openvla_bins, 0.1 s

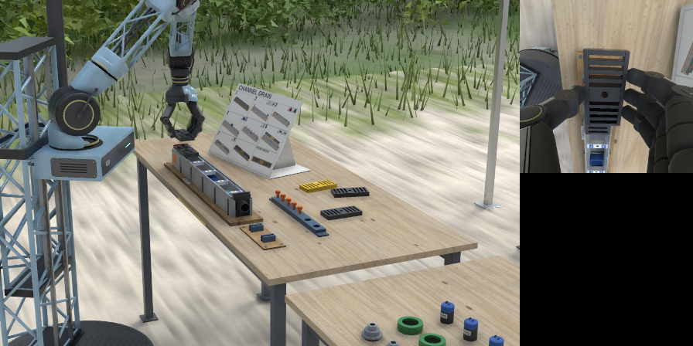R -285 -156 3159, 2 95 32, 92 -14 37, 51, tips 0 -40 176, 30 34 178, 0 34 178, -30 34 178. Base. Camera 925, 0 -96 -30

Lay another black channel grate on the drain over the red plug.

136 133 107 128 128 128 60 128 128 128 128 128 128 128 128 128 128 128 128 128 128 128
